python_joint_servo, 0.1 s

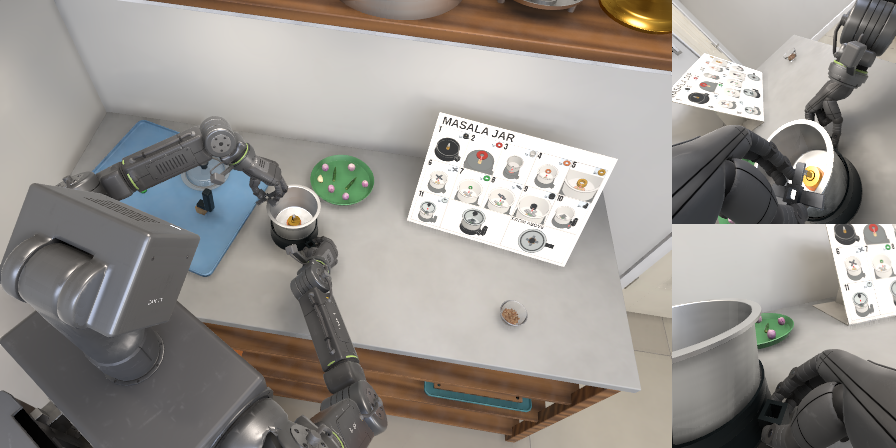R joints 29 5 -64 75 -11 -40 109, 524 131 24, 18 68 -71, 97 -25 0, 16, tips 12 23 105, 20 52 106, 5 52 106, -8 36 47, -18 35 43. L joints 28 51 -28 99 76 -69 -31, 507 253 149, -1 0 -100, -57 82 0, 23, tips 13 -21 104, 19 -55 106, 6 -57 105, -8 -35 48, -18 -34 43. Torso joints 797. Base. Camera 43 -269 1082, 45 31 -83, 62 -78 5
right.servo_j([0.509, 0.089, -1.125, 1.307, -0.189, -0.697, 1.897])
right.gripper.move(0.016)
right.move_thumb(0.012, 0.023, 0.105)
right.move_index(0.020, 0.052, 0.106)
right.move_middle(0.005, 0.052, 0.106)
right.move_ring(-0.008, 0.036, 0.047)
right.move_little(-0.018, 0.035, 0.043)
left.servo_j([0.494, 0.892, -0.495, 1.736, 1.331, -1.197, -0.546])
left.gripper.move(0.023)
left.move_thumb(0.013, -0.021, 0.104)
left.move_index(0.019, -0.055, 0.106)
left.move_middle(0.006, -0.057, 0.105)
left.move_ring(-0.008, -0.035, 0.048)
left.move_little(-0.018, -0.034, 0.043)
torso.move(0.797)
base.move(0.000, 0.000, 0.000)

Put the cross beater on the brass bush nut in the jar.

right.servo_j([0.510, 0.090, -1.126, 1.312, -0.187, -0.701, 1.895])
right.gripper.move(0.001)
right.move_thumb(0.014, 0.042, 0.099)
right.move_index(0.019, 0.043, 0.103)
right.move_middle(0.005, 0.043, 0.101)
right.move_ring(-0.008, 0.037, 0.047)
left.servo_j([0.654, 0.760, -0.653, 1.586, 1.307, -1.185, -0.611])
left.gripper.move(0.008)
left.move_thumb(0.014, -0.032, 0.102)
left.move_index(0.019, -0.050, 0.104)
left.move_middle(0.005, -0.051, 0.103)
left.move_ring(-0.009, -0.034, 0.048)
left.move_little(-0.017, -0.034, 0.043)
torso.move(0.796)
